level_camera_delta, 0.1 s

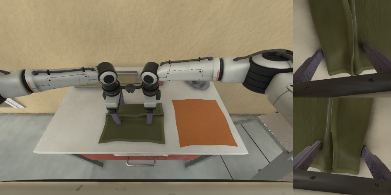R 13 515 308, -1 100 0, 0 0 100, 110. L -138 514 306, 0 100 0, 0 0 -100, 110. Base. Head 0 52. Camera 1332, 0 79 62, 100 0 0

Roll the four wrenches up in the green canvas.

R500500497500500500505 L500500497500500500505 B500500500 E500501
